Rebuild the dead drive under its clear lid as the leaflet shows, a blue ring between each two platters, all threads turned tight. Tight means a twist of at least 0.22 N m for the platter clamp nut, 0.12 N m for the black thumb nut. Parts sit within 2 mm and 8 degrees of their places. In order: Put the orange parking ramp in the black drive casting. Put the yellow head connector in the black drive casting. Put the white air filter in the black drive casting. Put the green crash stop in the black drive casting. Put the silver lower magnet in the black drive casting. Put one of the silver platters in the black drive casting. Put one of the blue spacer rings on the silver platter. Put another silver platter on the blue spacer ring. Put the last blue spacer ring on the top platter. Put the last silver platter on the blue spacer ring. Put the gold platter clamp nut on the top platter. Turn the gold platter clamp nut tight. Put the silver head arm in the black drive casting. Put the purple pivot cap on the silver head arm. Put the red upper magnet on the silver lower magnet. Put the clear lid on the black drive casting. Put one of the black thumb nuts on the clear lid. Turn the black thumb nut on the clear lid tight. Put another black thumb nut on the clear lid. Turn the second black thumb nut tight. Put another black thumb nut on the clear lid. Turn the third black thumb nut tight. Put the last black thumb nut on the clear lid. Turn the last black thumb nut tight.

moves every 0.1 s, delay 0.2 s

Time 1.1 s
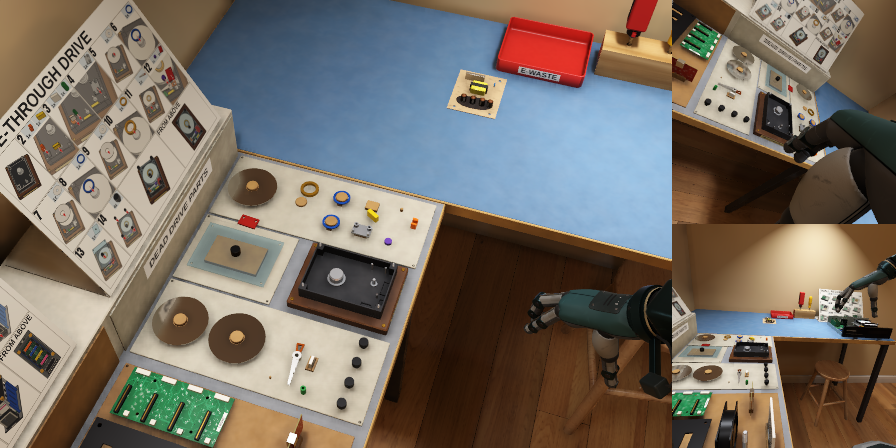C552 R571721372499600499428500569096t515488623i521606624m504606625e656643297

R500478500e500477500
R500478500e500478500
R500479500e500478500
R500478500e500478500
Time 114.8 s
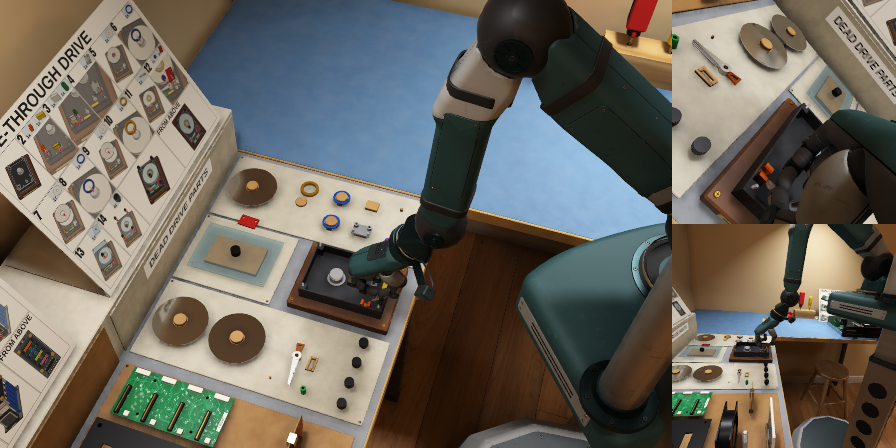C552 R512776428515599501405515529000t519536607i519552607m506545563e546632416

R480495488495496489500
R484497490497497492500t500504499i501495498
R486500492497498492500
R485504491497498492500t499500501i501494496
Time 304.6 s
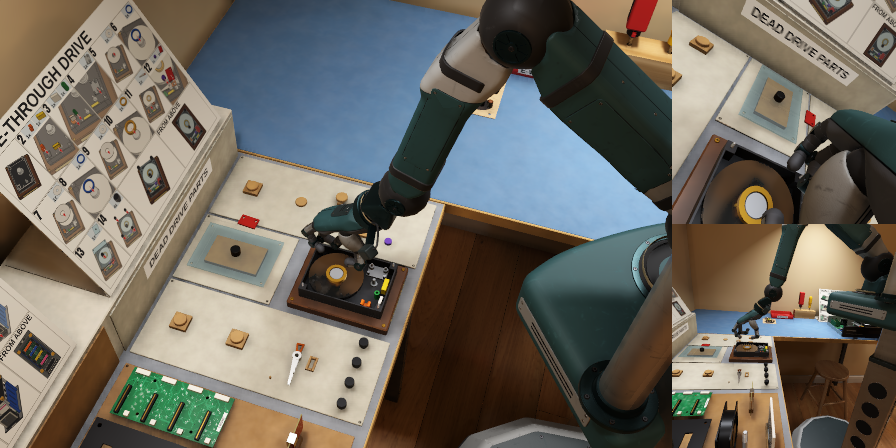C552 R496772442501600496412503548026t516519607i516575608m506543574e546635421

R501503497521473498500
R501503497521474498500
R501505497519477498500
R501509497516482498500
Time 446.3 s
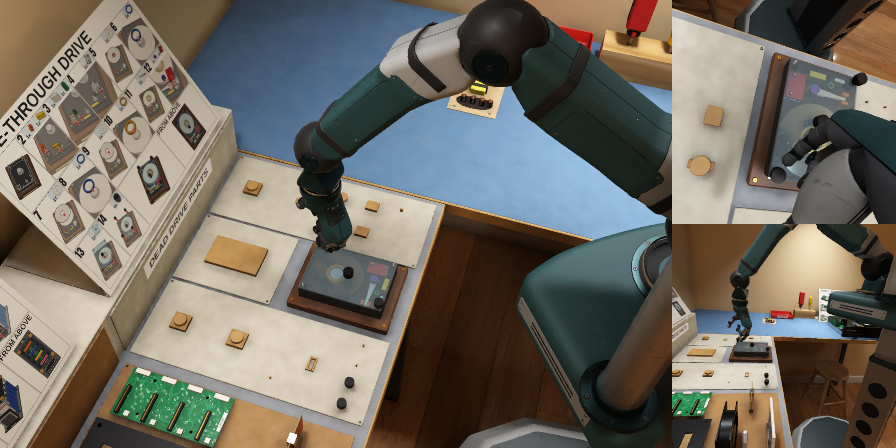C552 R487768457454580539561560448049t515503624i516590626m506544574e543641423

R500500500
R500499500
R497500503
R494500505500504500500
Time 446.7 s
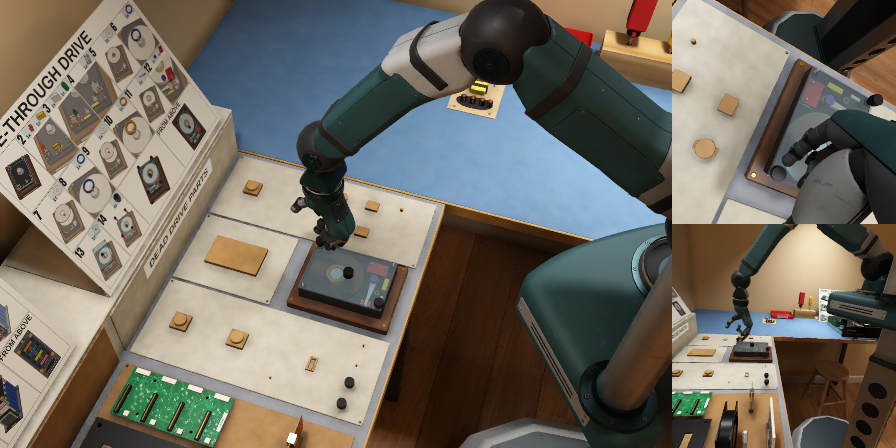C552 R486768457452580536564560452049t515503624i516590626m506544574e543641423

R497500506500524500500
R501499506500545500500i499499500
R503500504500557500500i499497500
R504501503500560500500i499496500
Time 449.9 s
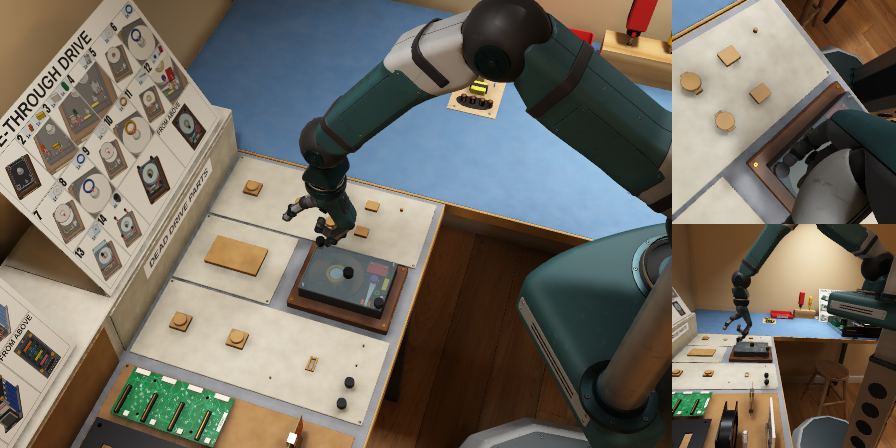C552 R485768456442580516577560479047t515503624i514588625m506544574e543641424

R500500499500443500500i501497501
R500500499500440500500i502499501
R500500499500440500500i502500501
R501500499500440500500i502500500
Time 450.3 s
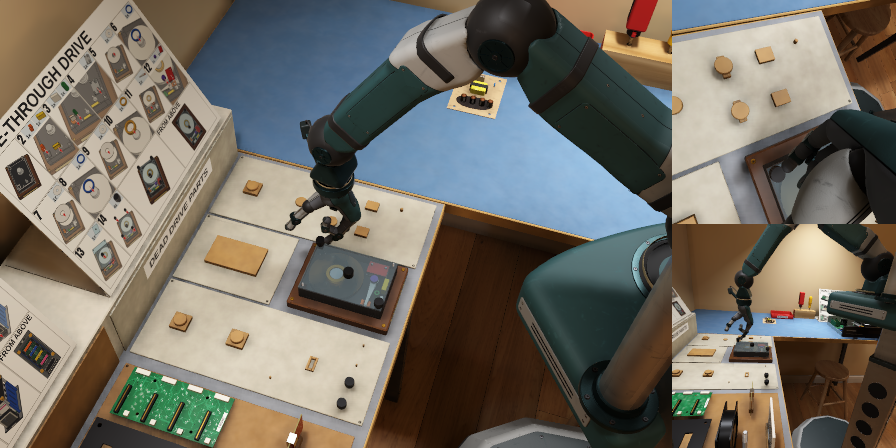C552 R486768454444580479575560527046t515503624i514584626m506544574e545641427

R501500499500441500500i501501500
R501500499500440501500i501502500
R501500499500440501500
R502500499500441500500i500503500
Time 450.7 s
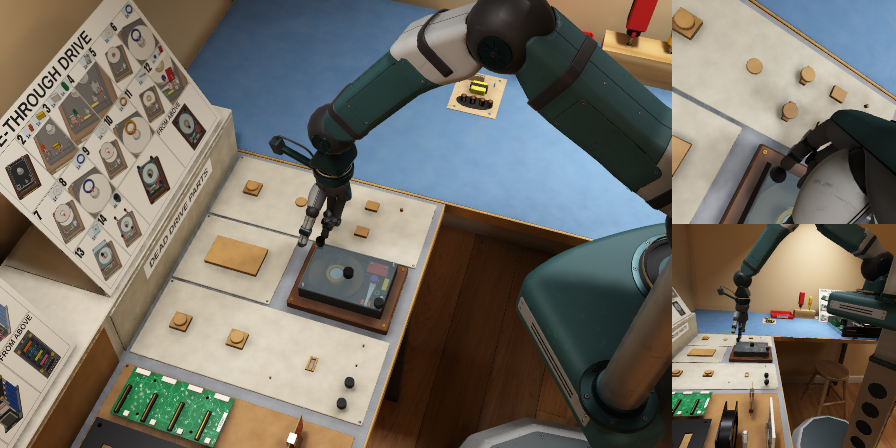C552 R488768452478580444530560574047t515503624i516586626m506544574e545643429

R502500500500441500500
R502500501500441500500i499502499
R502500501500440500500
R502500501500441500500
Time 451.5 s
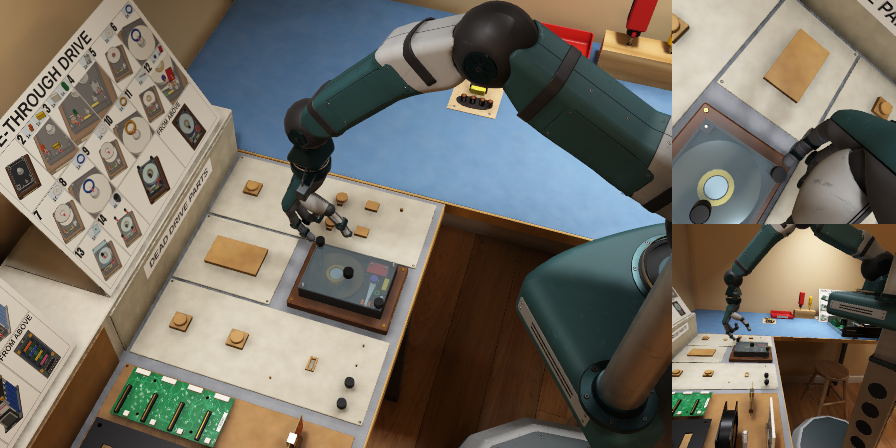C552 R492768454558580484423560521048t515503624i515590625m506544574e541648428

R500500501500440500500
R500499501500440500500
R499500502500441500500
R499500502500441500500
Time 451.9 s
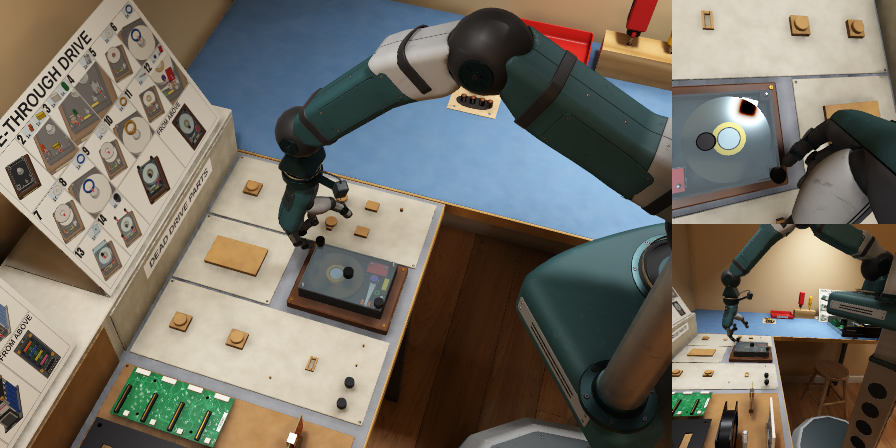C552 R492768457550580534433560456049t515503624i515590625m506544574e540648426

R499500501500440500500
R499499500500440500500
R499500499500441499500
R498500500500441500500
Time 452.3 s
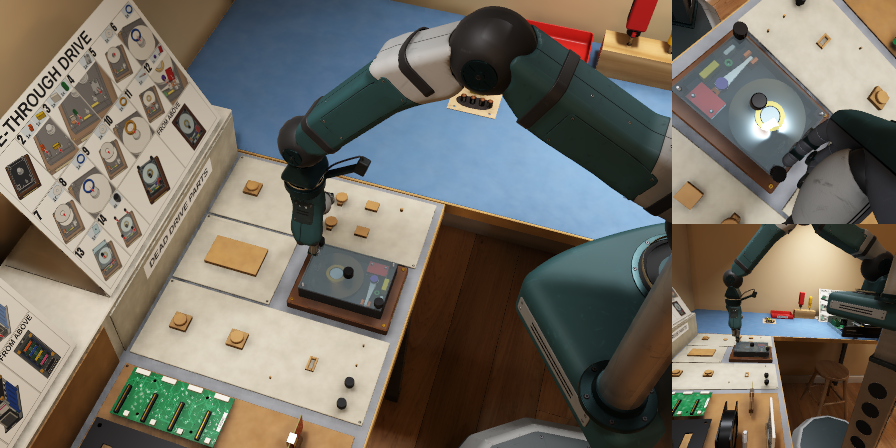C552 R489768458508580560489560421049t515503624i515590625m506544574e541645424

R498500500500441500500
R499500499500444500500
R500499499500464500500
hold
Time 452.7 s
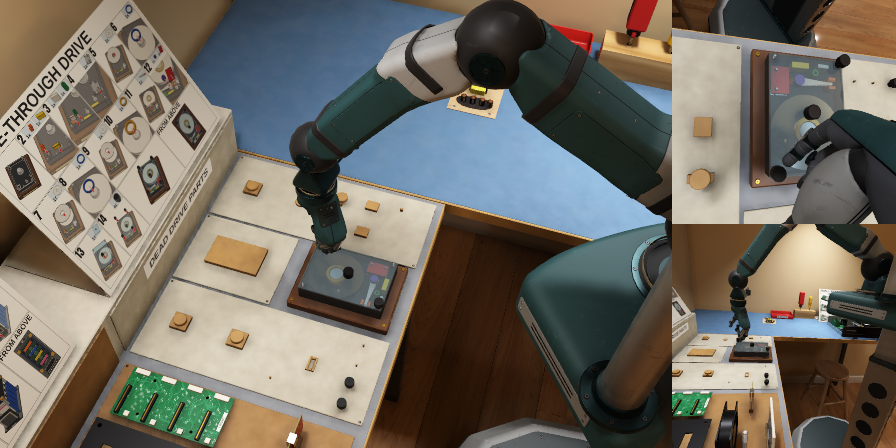C552 R487768457461580546551560439049t515503624i515590625m506544574e542642423

R500500500500498500500
hold
R499500501
R496500503
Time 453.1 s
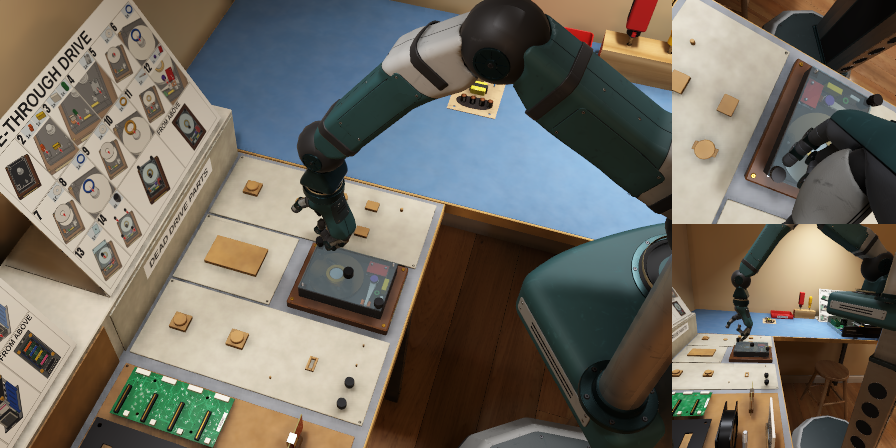C552 R486768457452580537563560452049t515503624i515590625m506544574e543641423

R494500505500504500500
R497500506500524500500
R501499505500545500500
R504500504500557500500
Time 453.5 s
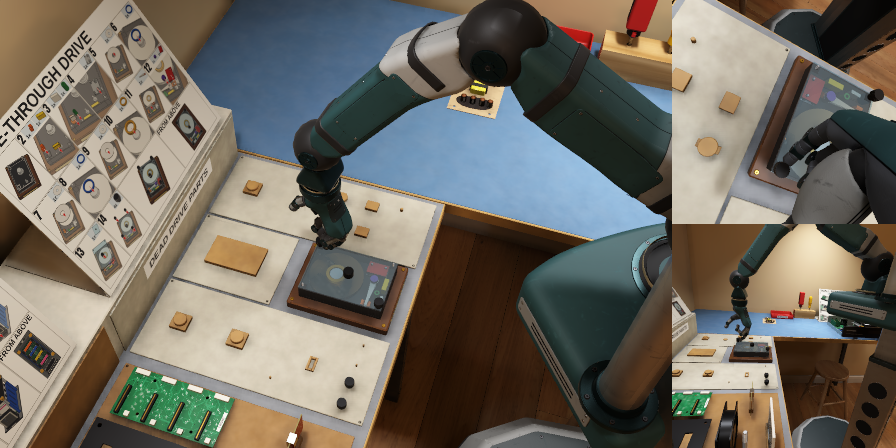C552 R485768459457580542557560444050t515503624i515593625m506544574e542643424

R504501503500560500500i499496500
R505500502500560500500i499495501
R505500501501561501500i499495501
R505500500501561501500i499494501
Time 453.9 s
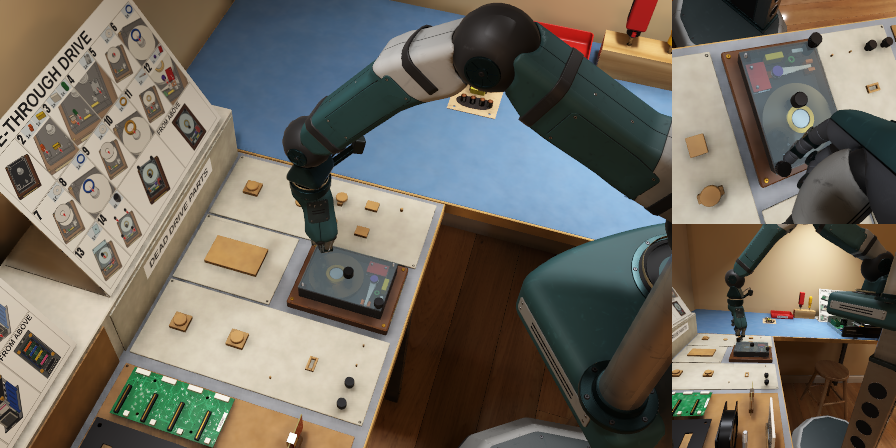C552 R489768460502580560499560420050t515503624i515593625m506544574e541646425

R505500498500560500500
R505500498500560500500i499493500
R505500497500560501500
R503500496501561501500i499493500
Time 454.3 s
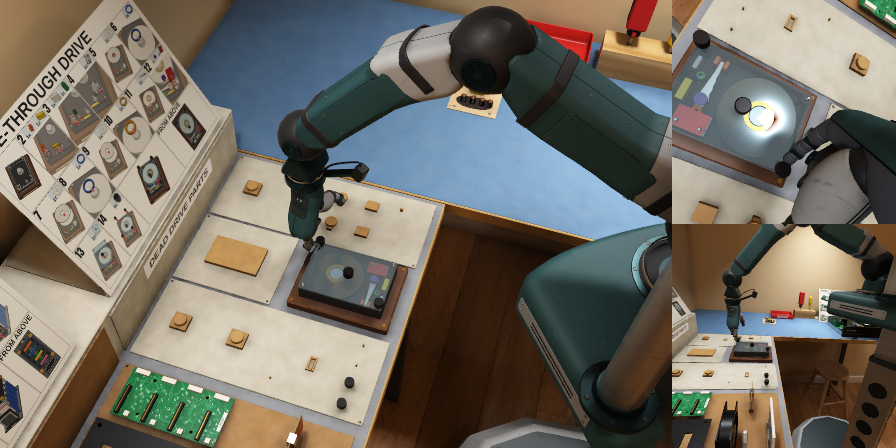C552 R493768458546580539440560448050t515503624i515593625m506544574e541647426

R503500495500561500500i500492501
R502500495500561500500
R501500495500560500500i500492501
R500500495500561500500i499491501
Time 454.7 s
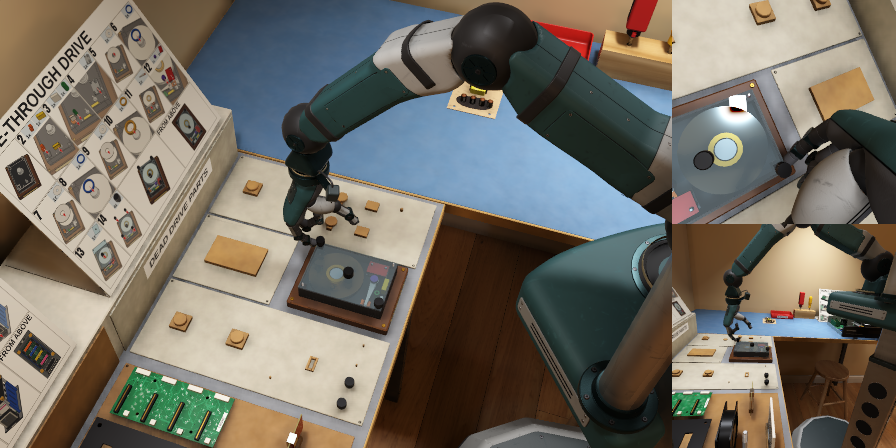C552 R494768454560580492421560511050t515503624i515592625m506544574e542647428

R499500495500561500500
R498500495500561500500
R498500496500560500500i500491500
R497500497500560499500
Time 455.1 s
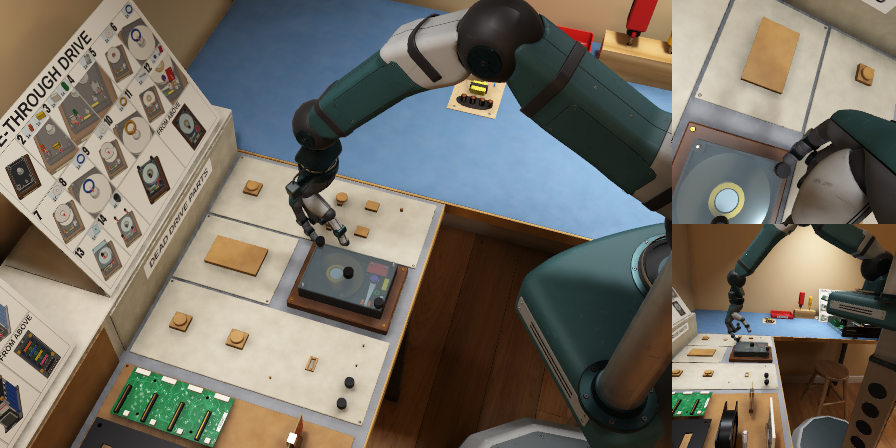C552 R491768451533580450455560567049t515503624i515591626m506544574e543645429

R496500497499560499500
R496500498500560499500i500491500
R496500499500561500500
R496500501500561500500i499490500
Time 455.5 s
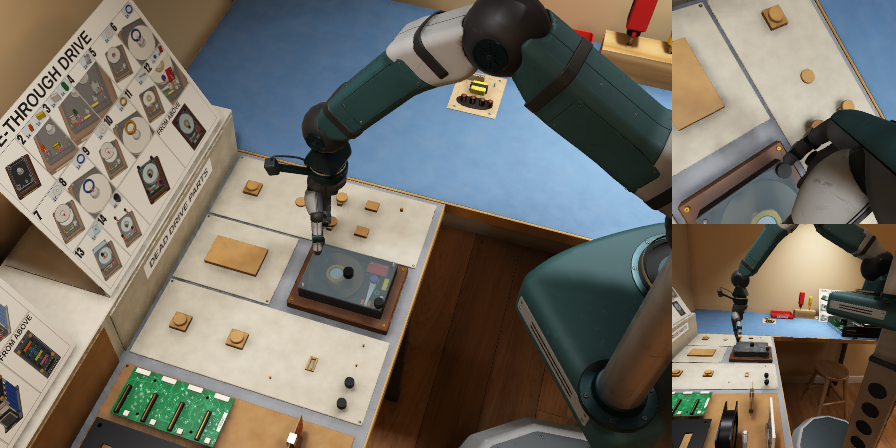C552 R487768451485580442520560577049t515503624i515592625m506544574e544643428

R496499502500560500500i499490501
R496499502500560499500i499490501
R496499503500560499500i500489501
R497500504500561500500
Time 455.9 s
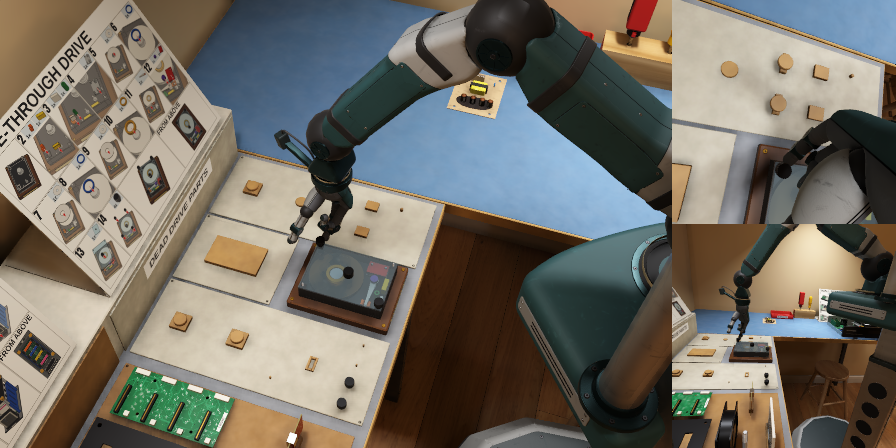C552 R485768453446580472571560537049t515503624i515592625m506544574e544641426

R499500504500556500500
R502500501500537500500
R505499499500516500500i499489500
R504499498i499490500
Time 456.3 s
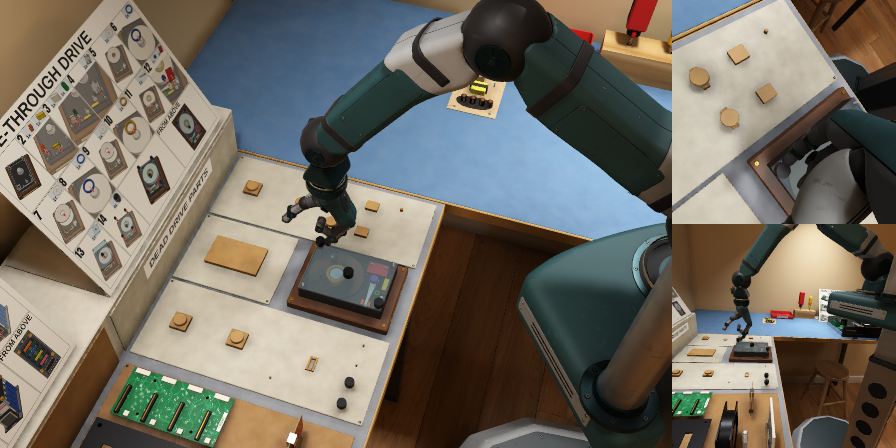C552 R485768456442580514578560480048t515503624i516590626m506544574e543642424

hold
R500500500i500497500
Ri500499500
R500500500500496500500i501500500
R500500500500477500500i501501500
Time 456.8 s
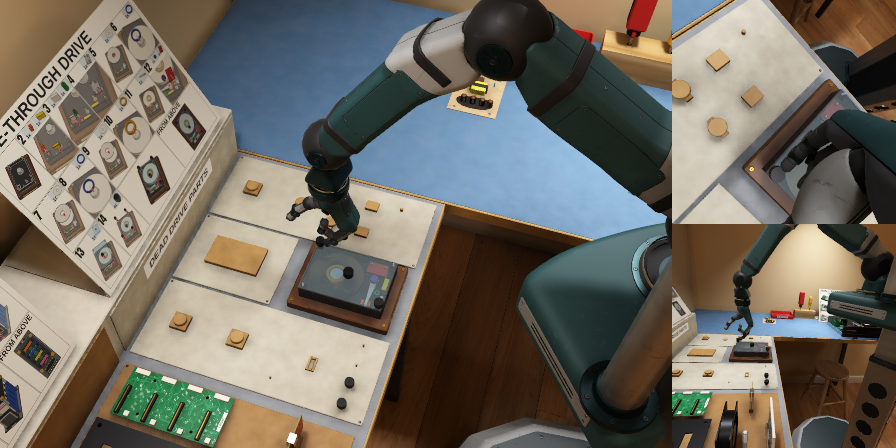C552 R486768456442580516577560478045t515503624i514584626m506544574e543641424

R500500499500455500500i501502500
R500500499500443501500i500502500
R500500499500441501500i500502500
R501500499500440500500i500503500
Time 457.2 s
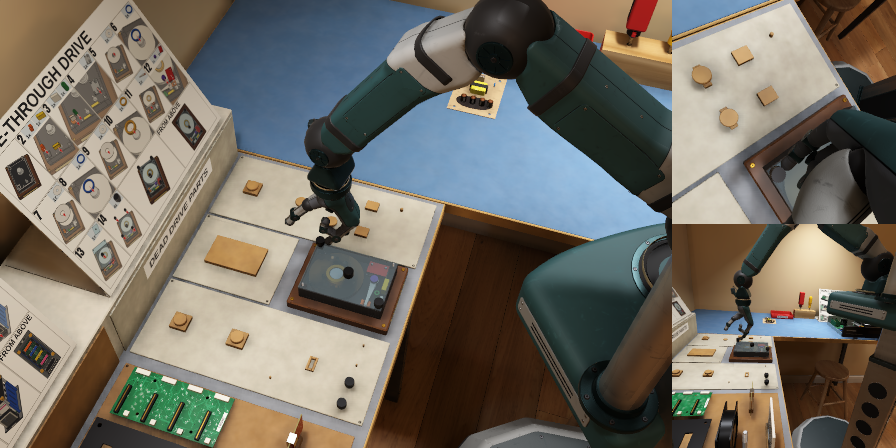C552 R486768455441580492579560511047t515503624i515586626m506544574e544641426

R501500499500440500500i500503500
R502500499500440500500
R502500499500441500500
R502499499500441500500
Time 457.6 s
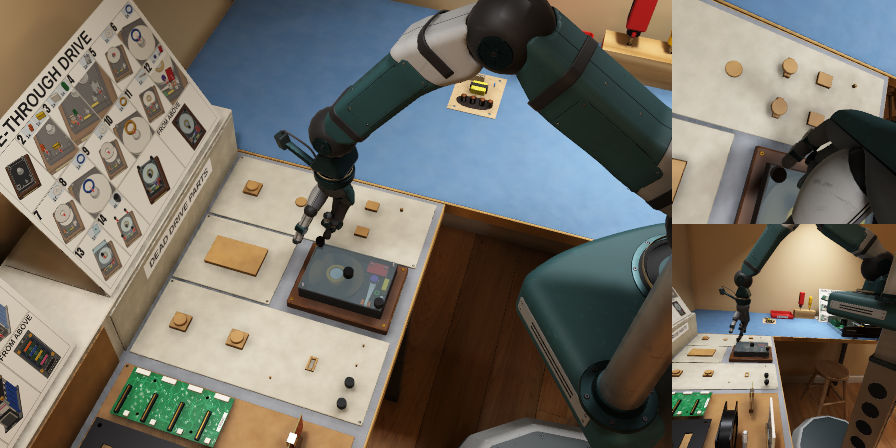C552 R487768453467580450544560567048t515503624i515589626m506544574e545642429

R502500500500440500500
R501500501500440500500
R501500501500441500500
R501499500500441500500
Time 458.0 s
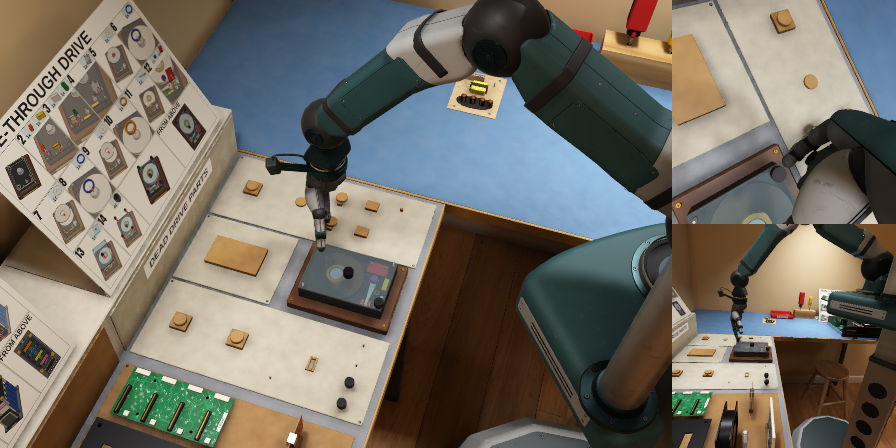C552 R490768452516580442480560577048t515503624i515590626m506544574e544646430

R502500500500440500500
R501500501500440500500
R501500502500441500500
R501500502500441500500
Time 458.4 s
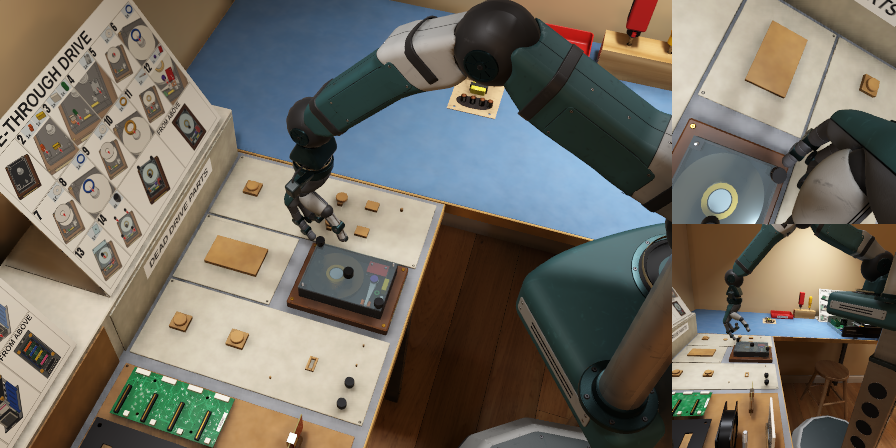C552 R492768453554580473429560536048t515503624i515590626m506544574e541648429

R501500502500440500500
R500500501500440500500
R499500501500441500500
R499500501500441500500
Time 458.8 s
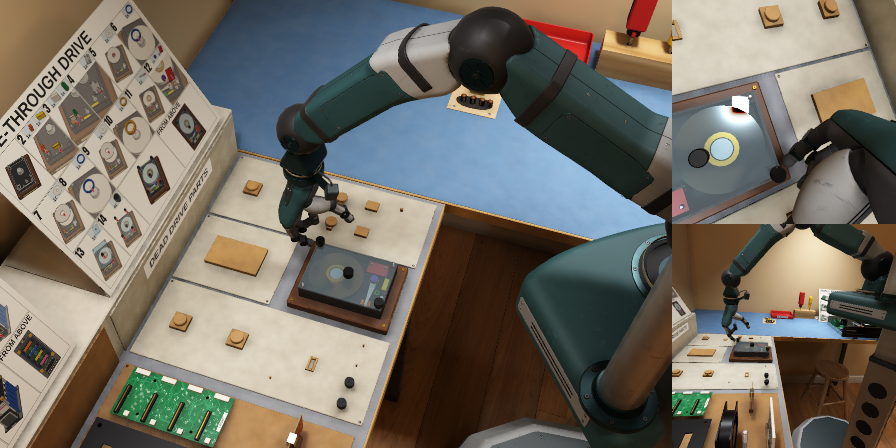C552 R492768456556580522426560471048t515503624i515590626m506544574e540648426

R499499502500441500500
R499499501500441500500
R498499500500440500500
R499500500500440500500
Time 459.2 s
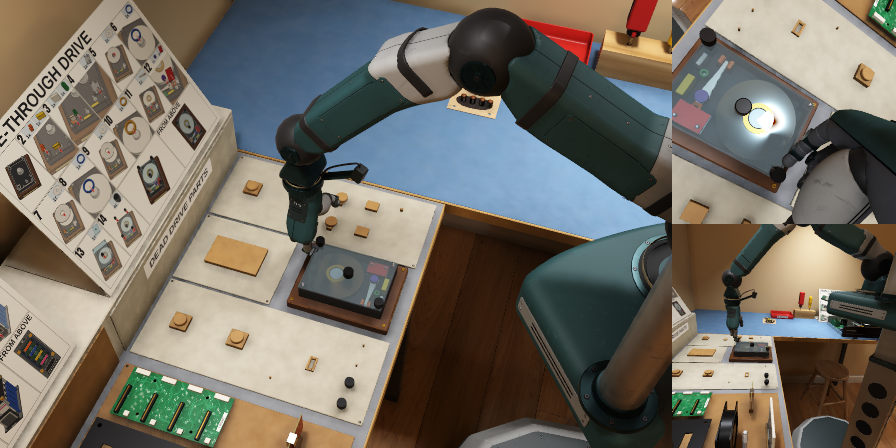C552 R490768458521580557472560425048t515503624i515590626m506544574e540646424

R499500500500440500500
R499500500500441500500
R498500499500445500500
R495500502500464500500
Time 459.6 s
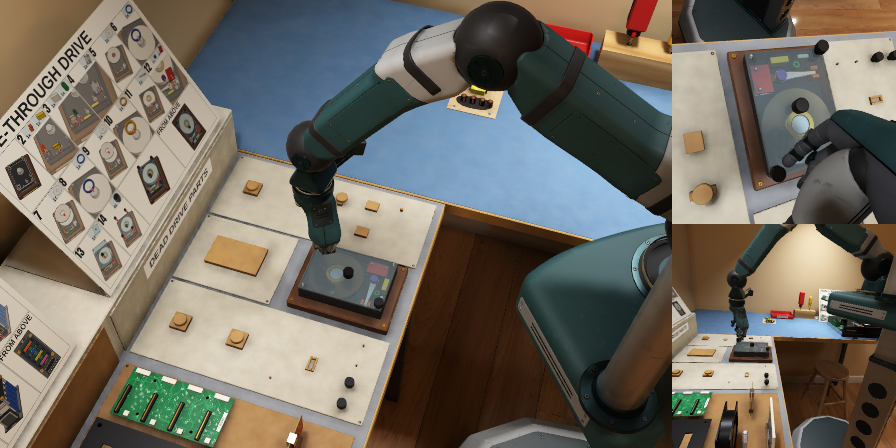C552 R488768458471580553538560430048t515503624i515590626m506544574e542642423

R494500505500490500500
R497500506500521500500
R500499505500545500500
R503500504500557500500
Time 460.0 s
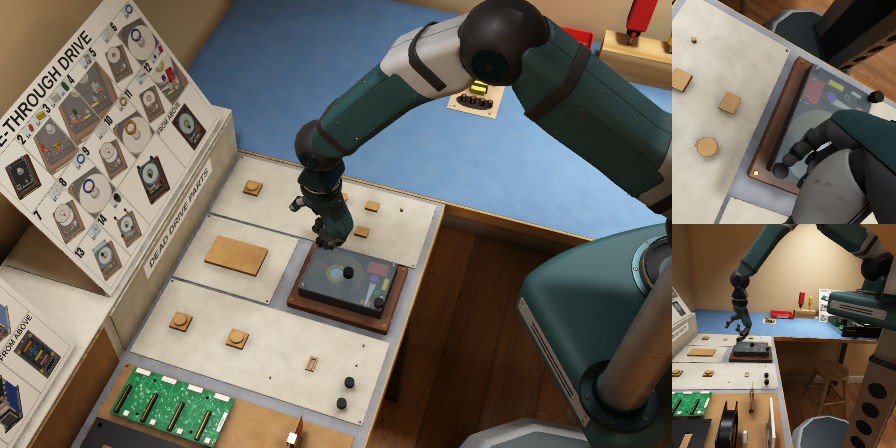C552 R485768458454580539561560449050t515503624i515592625m506544574e542643424

R504501503500560500500i500496500
R505500502500561500500
R506500501500561501500i499495500
R506500500501561501500i499494500
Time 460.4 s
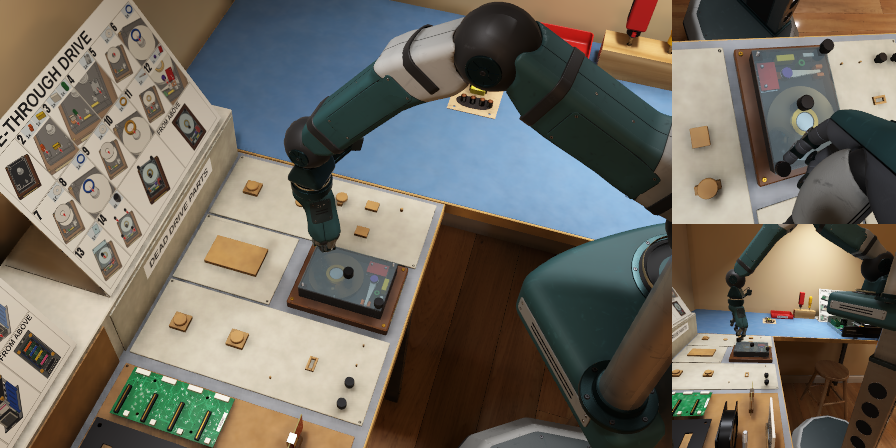C552 R489768460495580560508560420050t515503624i516593625m506544574e541646425

R505500499500561500500i499494501
R504500498500561500500i499493501
R504500497500561501500
R503500496501561501500i499493501
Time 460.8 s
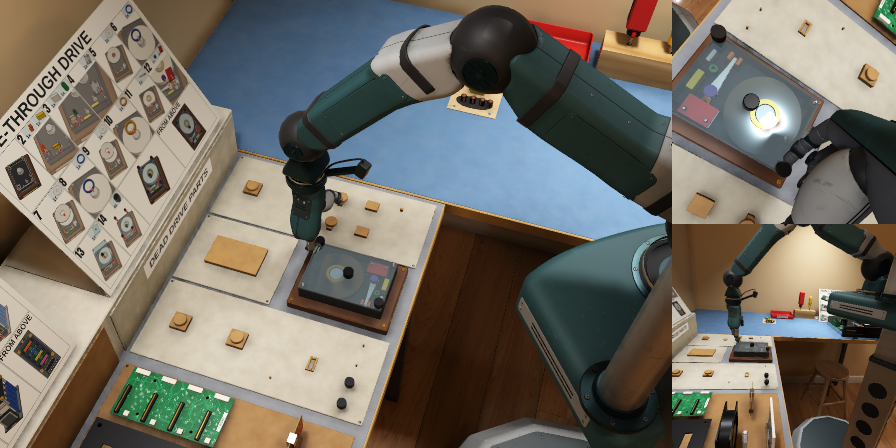C552 R493768459542580544446560441050t515503624i516593625m506544574e541647426

R503500496500561500500i499492501
R501500495500561500500
R501500495500561500500
R500501496500561500500i499492500
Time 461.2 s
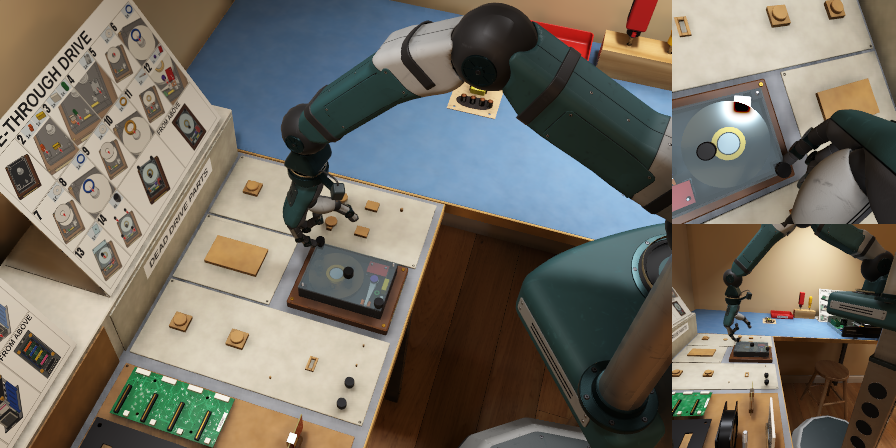C552 R494768454560580499420560502050t515503624i516592625m506544574e542647428

R499501495500561500500i499492500
R498501496500561500500
R498500496500561500500i498492500
R498500497499561499500
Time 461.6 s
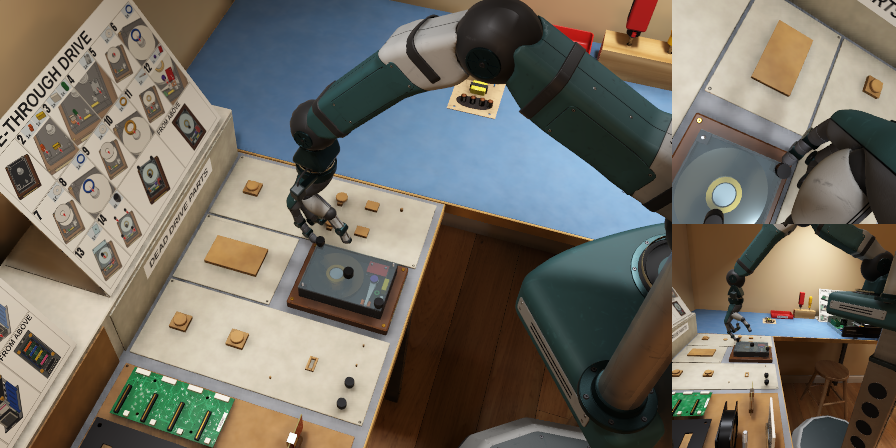C552 R492768451538580454448560561049t515503624i516591625m506544574e543645429

R497500498499561499500
R498501499499561499500
R497501499499561499500
R497501500499561499500
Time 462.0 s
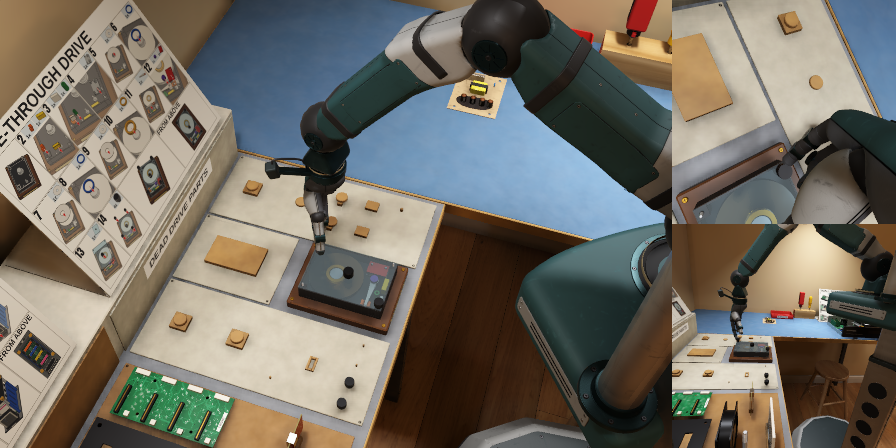C552 R487768451491580441511560579049t515503624i516590625m506544574e544642428

R498500501499561499500
R499501501499561499500i497493501
R499501501499561499500
R499501501499561499500
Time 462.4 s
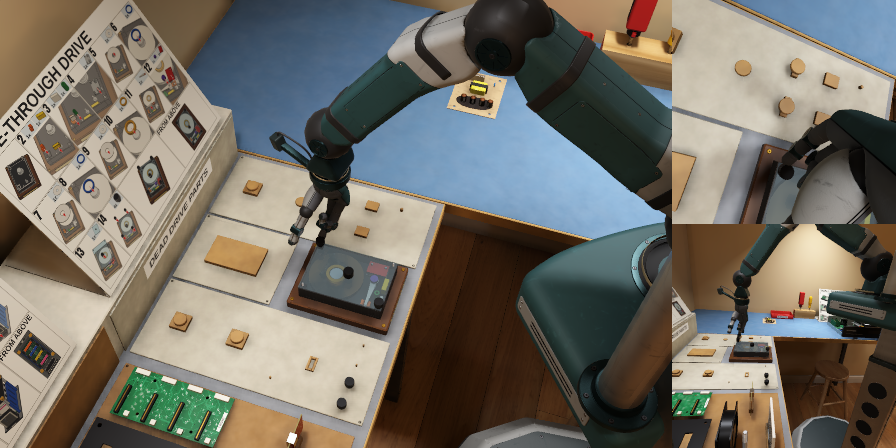C552 R484768453449580467566561544049t515503624i516590625m506544574e544641426

R500501501499557499500i496492500
R503501498500538499500
R505501496500513500500i495492500
R504500496500481500500
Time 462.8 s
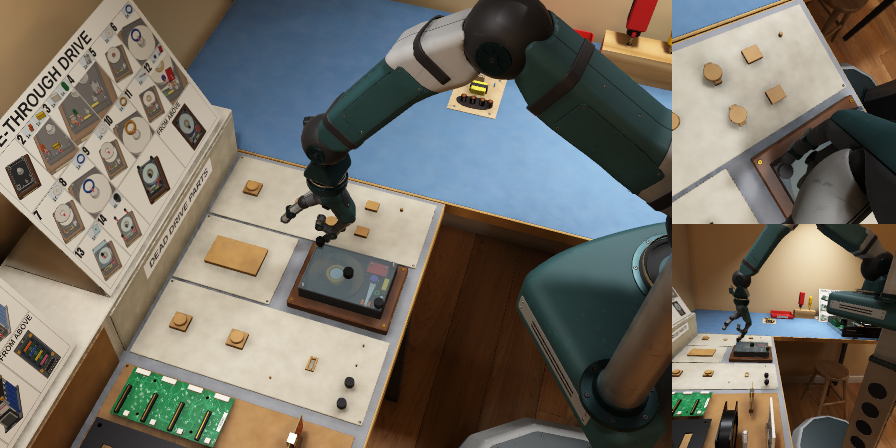C552 R485768457441580512578560484049t515503624i517591626m506544574e543642425

R502500499500457500500i499495500
R501500500500444500500i500498499
R501500499500441500500i500500499
R501500499500440500500i501501500
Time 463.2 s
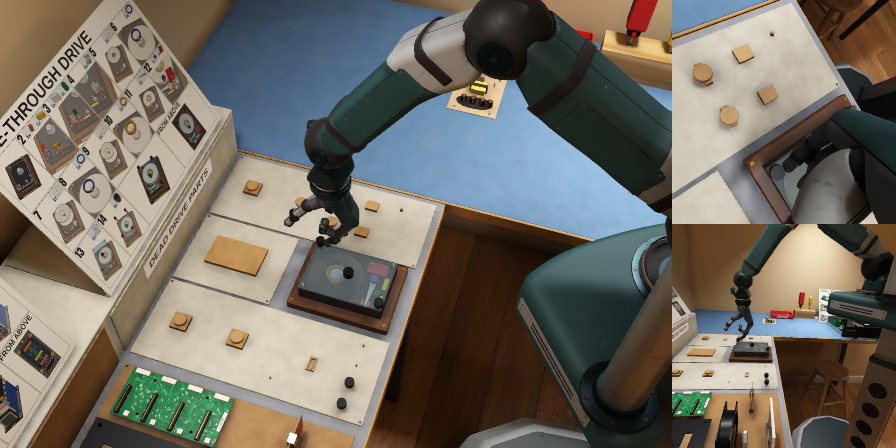C552 R486768454441580492579560511046t515503624i512585626m506544574e544641426

R501500499500441500500i501502500
R501500499500440501500i502502500
R501500499500440501500i502503500
R502500500500440500500i501503500
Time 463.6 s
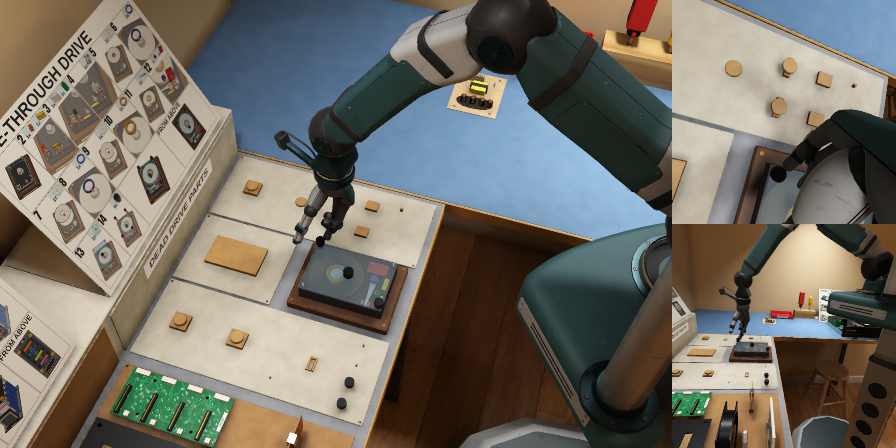C552 R487768452467580450545560566047t515503624i513587625m506544574e545642429

R502500500500441500500
R502500500500441500500
R502499500500445500500
R501499500500464500500
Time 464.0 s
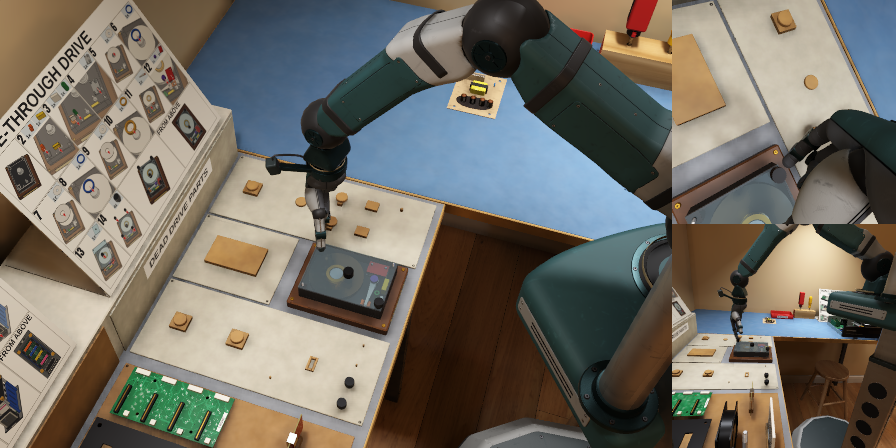C552 R490768452515580442480560577048t515503624i515590625m506544574e544645430

R501500500
hold
R501500500500500500500
hold
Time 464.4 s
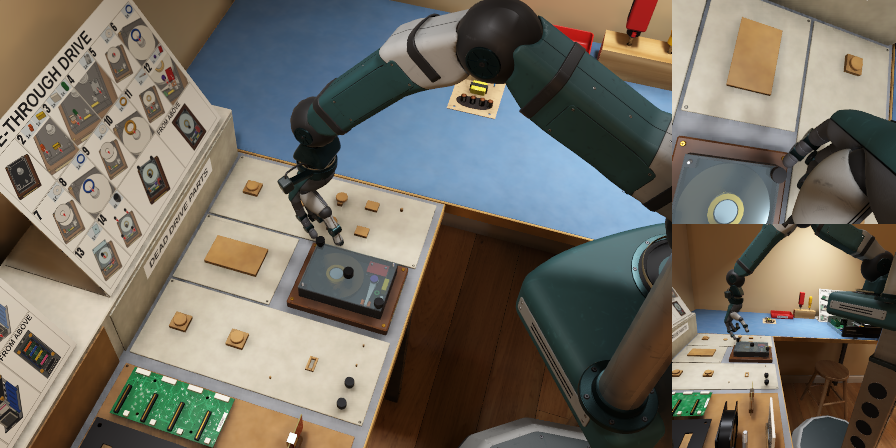C552 R491768453538580453450560562048t515503624i515590625m506544574e543646430

hold
R500500501500477500500
R500500501500453500500
R500500501500442500500
R501500501500441500500
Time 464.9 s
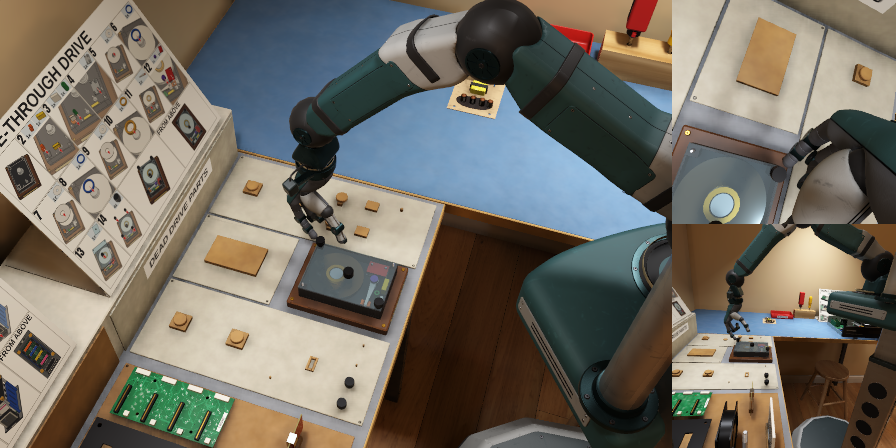C552 R492768453551580467433560543048t515503624i515590625m506544574e542648429

R501500502500440500500
R500500502500440500500
R500500502500441500500
R500499501500441500500
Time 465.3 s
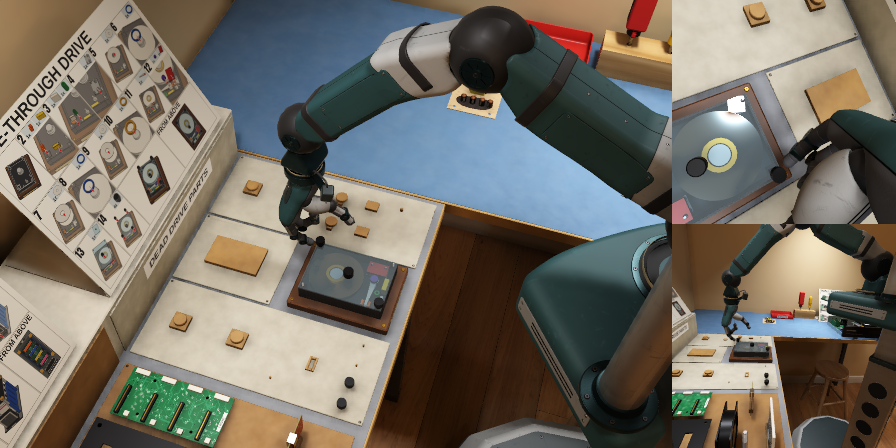C552 R492768456558580516423560479048t515503624i515590625m506544574e540648427

R499499501500441500500
R499500501500440500500
R499500501500440500500
R498500500500440500500
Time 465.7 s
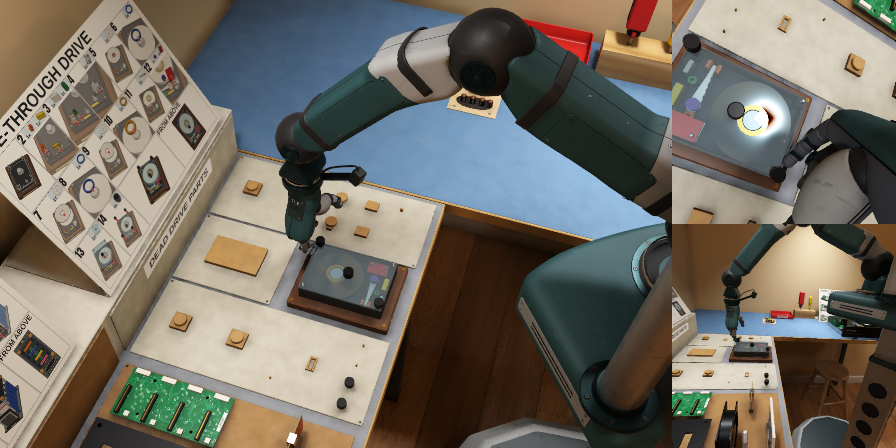C552 R490768458526580554464560428048t515503624i515590625m506544574e540646424

R499500500500441500500
R499500500500441500500
R499499500500440500500
R499500499500444499500
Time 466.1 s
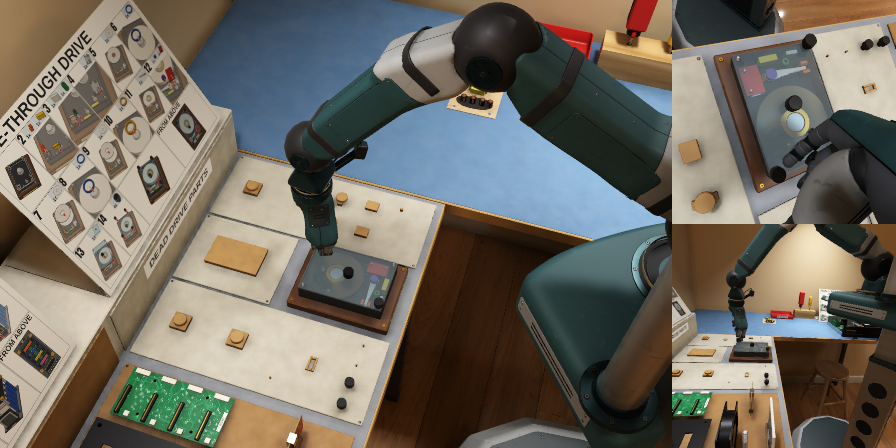C552 R488768458477580556530561426048t515503624i515590625m506544574e541643423

R499500499500464500500
R499500499500485500500
hold
hold
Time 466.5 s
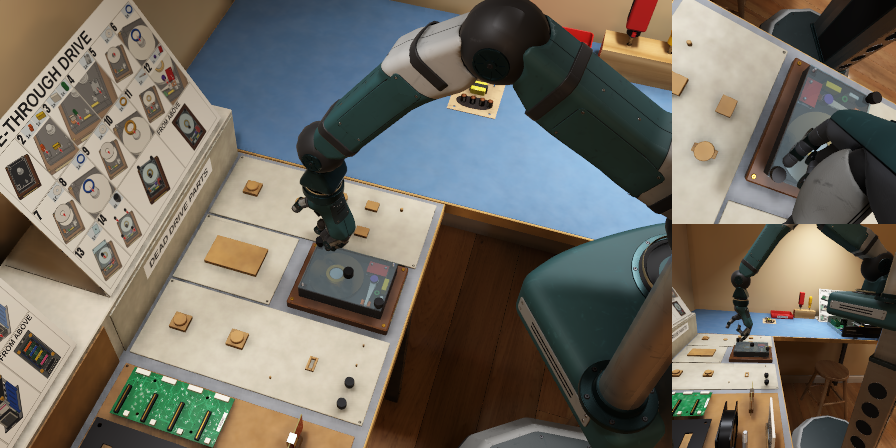C552 R486768457452580536563560452048t515503624i515590625m506544574e543641423

R497500503500501500500
R494500506500505500500
R497500506500525500500
R501499506500546500500i501499500
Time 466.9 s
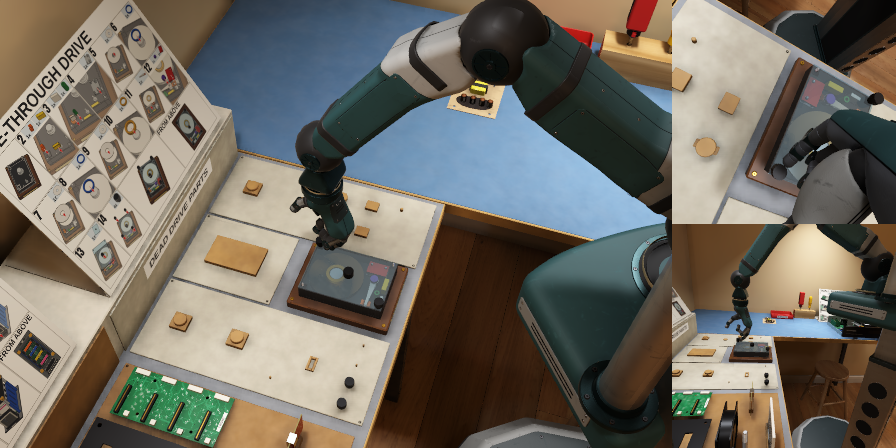C552 R485768458453580537563560450049t515503624i515591625m506544574e542642424

R504500504500558500500i501497501
R504501503500561500500
R505500502501562501500i500495501
R506500501501562501500
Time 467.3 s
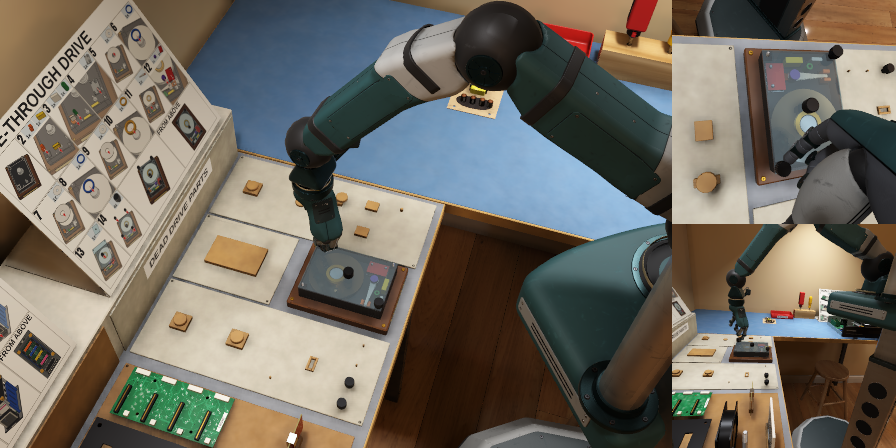C552 R488768460490580559515560421050t515503624i516593625m506544574e541645424

R505500499500562500500
R505500498500562500500i499494500
R504500498501562501500i498494500
R504500497501558501500i498493500
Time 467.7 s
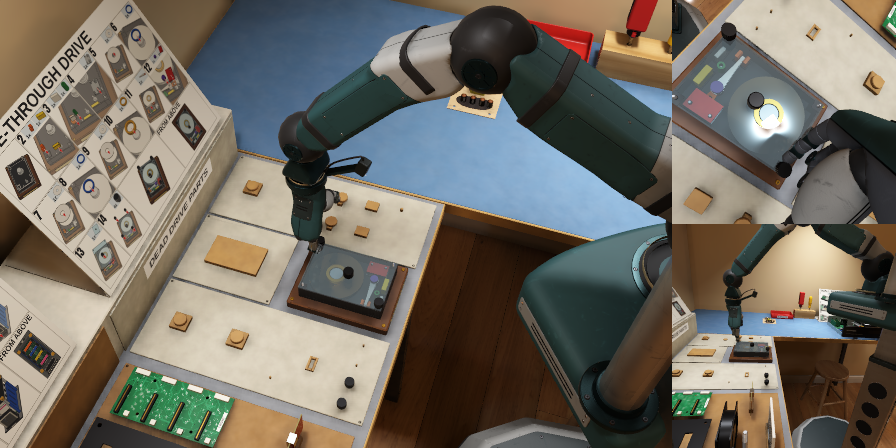C552 R492768459539580546450560438050t515503624i516592625m506544574e540647426

R499500497500537500500
R494500498i499493501
R494500498
hold
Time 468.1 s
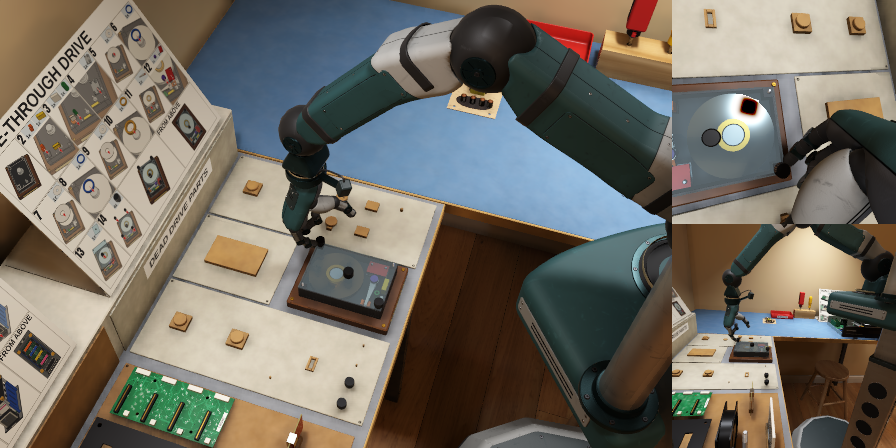C552 R492768456557580520425560473048t515503624i514588625m506544574e540648427

Ri500502500
Ri501504499
R500499500t500501499i500501495
R500494500t501508493i501491482
R500490500501500501500t501512484i501490483
